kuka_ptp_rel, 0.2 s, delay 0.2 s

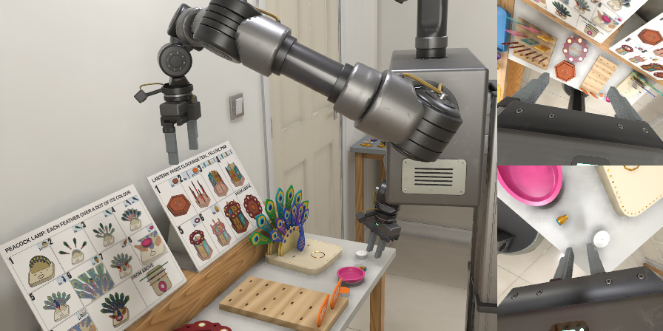R joints 30 64 -122 127 29 -67 30, 184 -364 789, 24 -11 -96, 71 -66 25, 26. L joints 120 7 -111 73 -84 34 152, 584 113 1245, 0 0 -100, 0 -100 0, 110. Torso joints 856. Base. Camera 100 1225 1571, 27 -92 -29, -96 -27 -6

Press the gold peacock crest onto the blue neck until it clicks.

R: PTP_REL {A1 -8.71, A2 -4.06, A3 6.59, A4 -0.88, A5 17.35, A6 1.72, A7 -26.56}
L: PTP_REL {A1 0.01, A2 0.04, A3 0.06, A4 0.13, A5 0.00, A6 -0.05, A7 0.10}
